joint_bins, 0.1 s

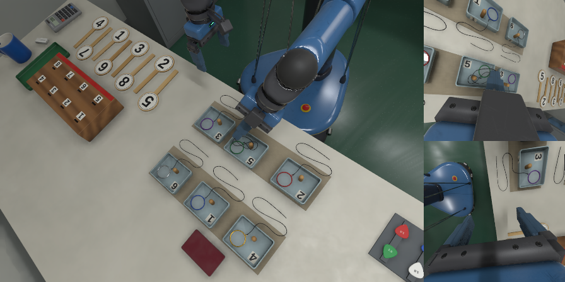R joints -36 19 97 2 -112 113, 451 65 134, 3 5 -100, 97 24 4, 94. L joints 19 1 103 25 -75 1, 548 282 91, 58 -23 -78, 22 -88 42, 0. Torso joints 702. Camera 686 550 699, -11 -44 -89, -77 61 -20

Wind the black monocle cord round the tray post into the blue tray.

128 128 128 128 128 128 255 129 129 137 131 122 136 1 128
